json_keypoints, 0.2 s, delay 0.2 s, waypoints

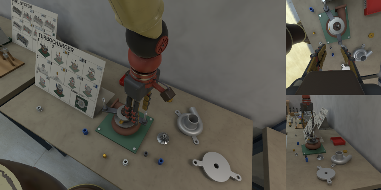R 384 -319 246, 0 -1 -100, 81 -59 1, 56. Base. Camera 115 -308 672, 63 -4 -78, 5 -99 9
{"arm": {"points": [383.3, -317.5, 366.3, 352.9, -296.7, 245.9, 414.6, -341.7, 246.8]}, "base": [0.0, 0.0, 0.000]}

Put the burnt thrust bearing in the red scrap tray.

{"arm": {"points": [447.1, -269.3, 357.9, 424.2, -239.5, 237.7, 470.1, -300.5, 238.1]}, "base": [0.5, -0.5, 0.000]}
